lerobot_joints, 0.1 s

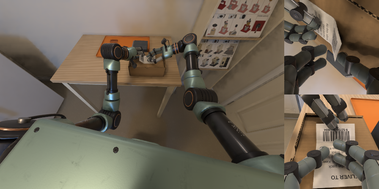R joints 57 -11 48 56 -95 7, 640 76 104, -8 88 -47, 98 16 12, 5, tips 0 -12 145, 12 10 146, -12 10 145. L joints 25 -5 116 15 -88 -55, 634 142 119, 76 -33 -55, -15 75 -65, 15, tips 0 17 145, 12 -15 147, -12 -15 146. Torso joints 531. Base. Head 12 58. Camera 118 14 498, 52 11 -85, 21 -98 0
{"right_j1.pos": 57.4, "right_j2.pos": -11.3, "right_j3.pos": 48.2, "right_j4.pos": 55.8, "right_j5.pos": -95.5, "right_j6.pos": 7.4, "right_grip.pos": 4, "right_thumb_x.pos": 0.0, "right_thumb_y.pos": -11.7, "right_thumb_z.pos": 145.2, "right_index_x.pos": 11.5, "right_index_y.pos": 10.4, "right_index_z.pos": 146.5, "right_middle_x.pos": -11.5, "right_middle_y.pos": 9.8, "right_middle_z.pos": 145.2, "left_j1.pos": 24.9, "left_j2.pos": -5.0, "left_j3.pos": 115.9, "left_j4.pos": 14.9, "left_j5.pos": -87.6, "left_j6.pos": -55.3, "left_grip.pos": 12, "left_thumb_x.pos": 0.0, "left_thumb_y.pos": 16.8, "left_thumb_z.pos": 145.1, "left_index_x.pos": 11.5, "left_index_y.pos": -15.3, "left_index_z.pos": 146.9, "left_middle_x.pos": -11.5, "left_middle_y.pos": -15.2, "left_middle_z.pos": 146.3, "t1.pos": 530.9, "forward.pos": 0.0, "left.pos": 0.0, "turn_left.pos": 0.0, "pan.pos": 12.0, "tilt.pos": 58.0}

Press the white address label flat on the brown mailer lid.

{"right_j1.pos": 57.4, "right_j2.pos": -11.3, "right_j3.pos": 46.2, "right_j4.pos": 55.2, "right_j5.pos": -95.1, "right_j6.pos": 7.0, "right_grip.pos": 5, "right_thumb_x.pos": 0.0, "right_thumb_y.pos": -11.6, "right_thumb_z.pos": 145.2, "right_index_x.pos": 11.5, "right_index_y.pos": 10.9, "right_index_z.pos": 146.7, "right_middle_x.pos": -11.5, "right_middle_y.pos": 11.8, "right_middle_z.pos": 148.2, "left_j1.pos": 25.8, "left_j2.pos": -5.7, "left_j3.pos": 115.3, "left_j4.pos": 13.2, "left_j5.pos": -89.2, "left_j6.pos": -61.7, "left_grip.pos": 12, "left_thumb_x.pos": 0.0, "left_thumb_y.pos": 16.9, "left_thumb_z.pos": 145.1, "left_index_x.pos": 11.5, "left_index_y.pos": -16.0, "left_index_z.pos": 146.8, "left_middle_x.pos": -11.5, "left_middle_y.pos": -15.3, "left_middle_z.pos": 146.3, "t1.pos": 530.0, "forward.pos": 0.1, "left.pos": 0.1, "turn_left.pos": 0.0, "pan.pos": 12.0, "tilt.pos": 58.0}
